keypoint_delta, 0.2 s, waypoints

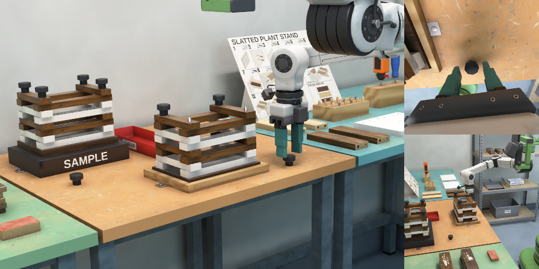R 206 439 1638, 0 100 0, 73 0 68, 48. Base. Camera 1280, -1 23 97, 100 3 0

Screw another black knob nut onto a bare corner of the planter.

R500517500500501500501501499 B500500500
